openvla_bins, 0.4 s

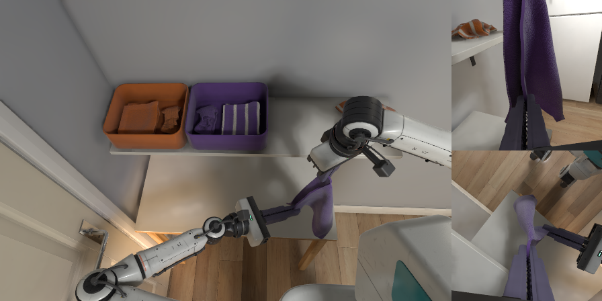R 243 60 754, 4 45 89, -88 44 -18, 3. L 204 178 910, 92 -14 35, 33 76 -55, 3. Base. Camera 1923, -8 -51 -86

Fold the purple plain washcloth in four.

133 128 127 130 137 154 10 122 125 125 131 120 138 10 128 128 128
